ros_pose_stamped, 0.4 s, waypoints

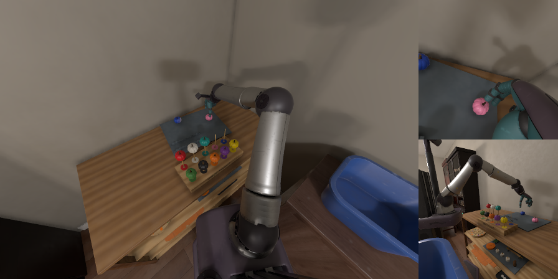R 740 44 176, 0 8 -100, 100 7 0, 73, tips 15 3 125, 24 90 126, 7 91 125, -10 40 66, -22 39 60. Base. Head -8 50. Camera 19 143 759, 63 -9 -77, -14 -99 0
pose: {position: {x: 0.7398, y: 0.0441, z: 0.1759}, orientation: {x: -0.682, y: -0.730, z: -0.029, w: 0.029}}
gripper: {position: 0.0726}
thumb: {thumb_x: 0.0147, thumb_y: 0.0028, thumb_z: 0.1245}
index: {index_x: 0.0239, index_y: 0.0903, index_z: 0.1256}
middle: {middle_x: 0.0066, middle_y: 0.0905, middle_z: 0.1252}
ring: {ring_x: -0.0099, ring_y: 0.0401, ring_z: 0.0658}
little: {little_x: -0.0216, little_y: 0.0387, little_z: 0.0596}
base: {forward: 0.0000, left: 0.0000, turn_left: 0.000}
head: {pan: -0.142, tilt: 0.876}

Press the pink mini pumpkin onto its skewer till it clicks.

pose: {position: {x: 0.8372, y: 0.0266, z: 0.0882}, orientation: {x: -0.723, y: -0.690, z: 0.000, w: -0.001}}
gripper: {position: 0.0732}
thumb: {thumb_x: 0.0146, thumb_y: 0.0029, thumb_z: 0.1246}
index: {index_x: 0.0239, index_y: 0.0904, index_z: 0.1256}
middle: {middle_x: 0.0065, middle_y: 0.0914, middle_z: 0.1250}
little: {little_x: -0.0213, little_y: 0.0387, little_z: 0.0596}
